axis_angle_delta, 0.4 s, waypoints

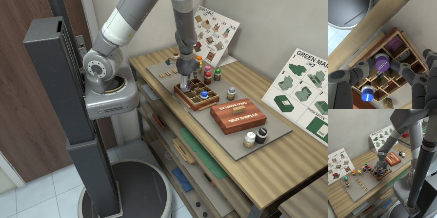R 441 129 940, 6 7 -100, 53 84 9, 32, tips 0 -29 175, 30 95 177, 0 26 178, -30 95 176. Base. Camera 81 -791 1633, 19 73 -65, 96 -27 -3

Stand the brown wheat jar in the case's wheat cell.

position: 0.0 0.0 0.0; gripper: 4.2; thumb: 0.0 -0.5 0.0; index: 0.0 2.6 -1.6; middle: 0.0 0.5 0.0; ring: 0.0 2.3 -1.4
base: 0.0 0.0 0.0
